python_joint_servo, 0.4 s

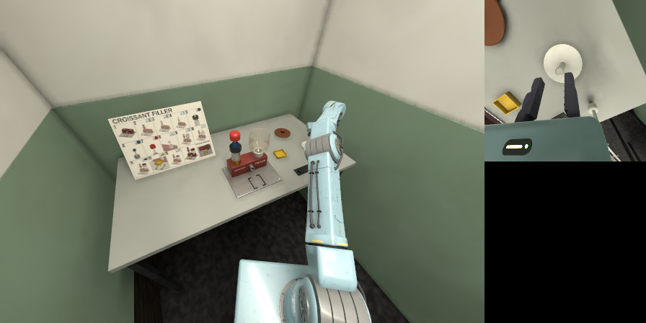R joints 2 69 -45 37 32 76 123, 819 -166 95, 37 2 -93, 7 -100 0, 34. Torso joints 437. Base. Head 5 45. Camera 21 191 647, 70 6 -71, 8 -100 0
arm.servo_j([0.038, 1.212, -0.780, 0.652, 0.565, 1.330, 2.155])
arm.gripper.move(0.034)
torso.move(0.437)
base.move(0.000, 0.000, 0.000)
head.move(0.084, 0.789)

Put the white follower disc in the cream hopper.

arm.servo_j([0.036, 1.256, -0.764, 0.656, 0.595, 1.267, 2.175])
head.move(0.083, 0.789)
